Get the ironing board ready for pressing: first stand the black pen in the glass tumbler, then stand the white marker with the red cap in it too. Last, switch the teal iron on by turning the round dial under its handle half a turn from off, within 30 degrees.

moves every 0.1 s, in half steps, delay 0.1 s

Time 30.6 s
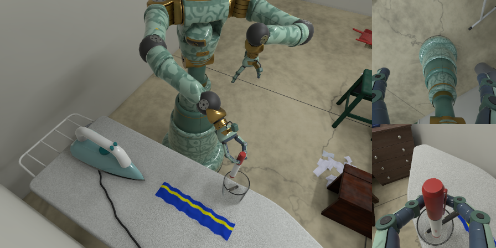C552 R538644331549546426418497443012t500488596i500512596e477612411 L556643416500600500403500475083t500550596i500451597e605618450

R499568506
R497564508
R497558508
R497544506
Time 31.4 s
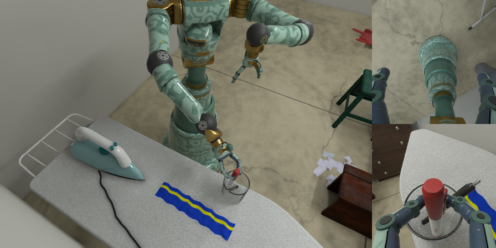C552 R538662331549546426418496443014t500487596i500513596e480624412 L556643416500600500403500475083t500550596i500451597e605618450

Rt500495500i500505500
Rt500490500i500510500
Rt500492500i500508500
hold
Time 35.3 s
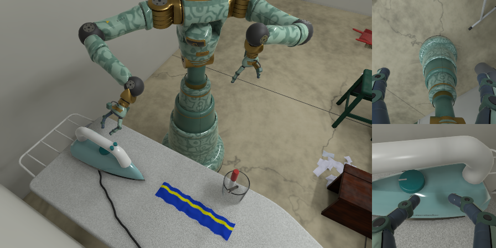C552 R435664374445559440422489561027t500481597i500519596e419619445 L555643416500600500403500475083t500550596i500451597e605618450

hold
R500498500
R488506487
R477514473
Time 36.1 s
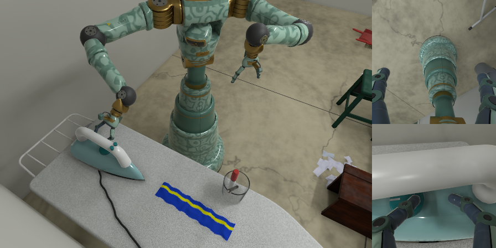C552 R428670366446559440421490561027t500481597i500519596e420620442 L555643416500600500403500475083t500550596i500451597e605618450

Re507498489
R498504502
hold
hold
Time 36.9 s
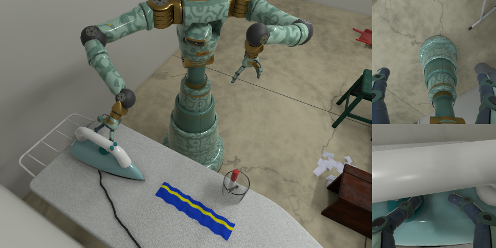C552 R428670366446559440421490561026t500482595i500519596e421620442 L556643416500600500403500475083t500550596i500451597e605618450

R511502509
R513502506t500496501
R512502503t500496501
R512502501
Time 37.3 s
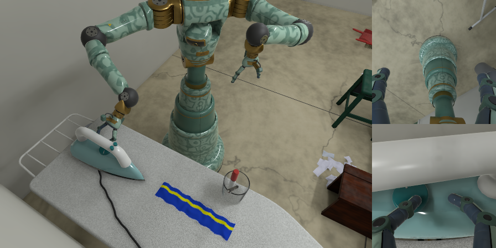C552 R431670367446559440421490561026t500482596i500519596e421620441 L556643416500600500403500475083t500550596i500451597e605618450

R512502497t500495501
R511502495
R507502493
R505502493t500494501
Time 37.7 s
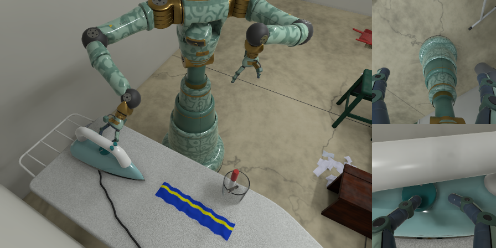C552 R433670365446559440421490561026t500482596i500519596e422620439 L556643416500600500403500475083t500550596i500451597e605618450

R503502492t500494502
R503502492
R499502492
R497502492t500493501
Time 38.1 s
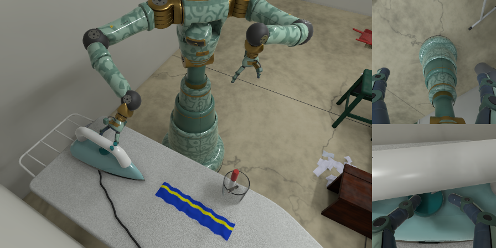C552 R433670363446559440421490561026t500482596i500519596e423620438 L556643416500600500403500475083t500550596i500451597e605618450

Rt500493501
hold
Rt500492501
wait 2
R502496502
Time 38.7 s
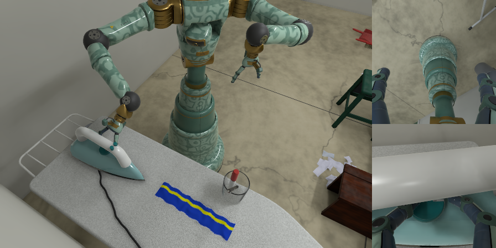C552 R432670362446559440421490561027t500481596i500519596e424620438 L556643416500600500403500475083t500550596i500451597e605618450

R505488505
R517478520t500495501
R531470537t500495499i500508500
R538462544t500486499i500520500
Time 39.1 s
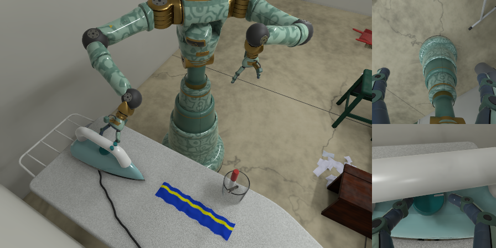C552 R435667365446559440421490561035t500474597i500519596e423620438 L555643416500600500403500475083t500550596i500451597e605618450

R537452542t500479499i500529500
R530436535t500481500i500524500
R523426527
R519420524
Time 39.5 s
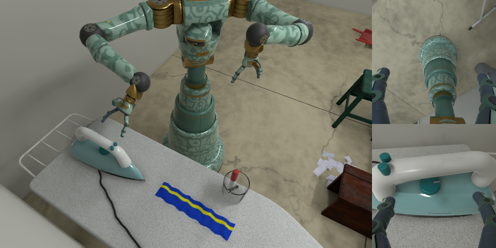C552 R442654373446559440421490561083t500451597i500548597e420617442 L555643416500600500403500475083t500550596i500451597e605618450

R519422522
R512450515
hold
hold
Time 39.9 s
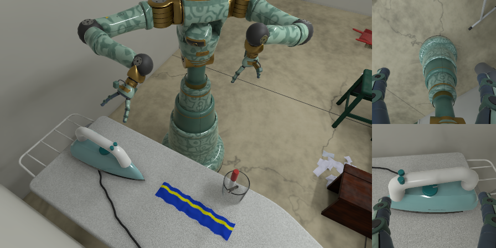C552 R445643376446559440421489560083t500450597i500549597e420614443 L556643416500600500403500475083t500550596i500451597e605618450

hold
hold
hold
hold
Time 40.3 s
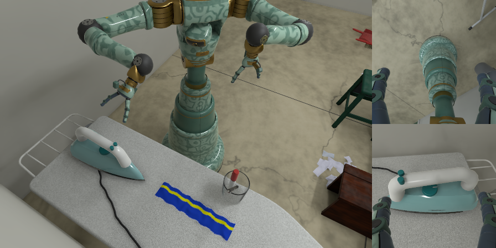C552 R445643376446559440421489561083t500451597i500549597e420614443 L555643416500600500403500475083t500550596i500451597e605618450

hold
hold
hold
hold
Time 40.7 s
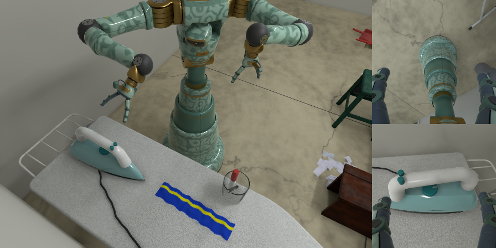C552 R445643376446559440421489561083t500451597i500549597e420614443 L555643416500600500403500475083t500550596i500451597e605618450

done
